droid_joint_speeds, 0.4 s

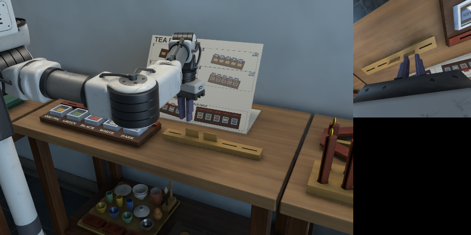R joints 88 87 -89 114 88 -92 -152, 629 -231 897, 0 0 -100, 4 100 0, 16. Torso joints 646. Base. Camera -128 -781 1377, 70 54 -46, 59 -80 -4

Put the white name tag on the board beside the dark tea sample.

[0.01, -0.01, -0.02, -0.22, -0.01, 0.03, 1.08, 0.86, 0.000, 0.000, 0.000, 0.000]
